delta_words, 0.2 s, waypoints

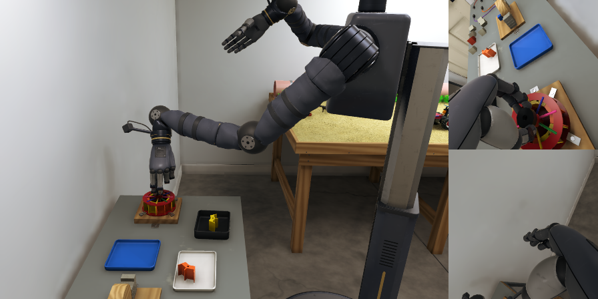R 28 109 1318, -72 47 -51, -36 38 85, 96, tips 15 -12 123, 21 106 124, 4 106 125, -13 107 122, -28 104 102. L -198 530 997, -2 100 9, -13 -9 99, 23, tips 15 -29 124, 24 -66 125, 6 -67 125, -10 -43 56, -22 -42 51. Camera 1468, 1 37 93, 100 -2 0

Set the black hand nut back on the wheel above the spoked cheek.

R right 0 tipaway 0 L right 1 down 1 cw 5 close 15t501479493i499510497m500511496r500500500l500500500
